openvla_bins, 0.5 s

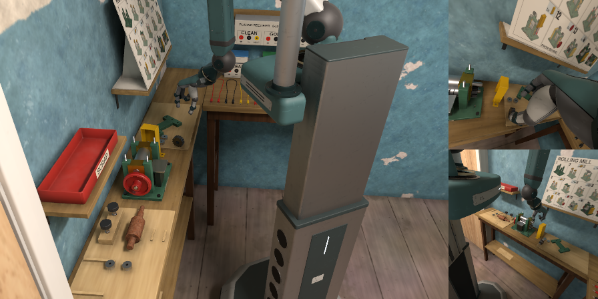R -140 -148 1362, -20 86 46, -76 -44 48, 28, tips 15 17 125, 15 77 126, 6 44 74. Base. Camera 890, 2 -81 -58

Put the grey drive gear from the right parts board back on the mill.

110 157 180 155 115 94 109 128 120 128 128 134 128 128 128 128 128 128 128
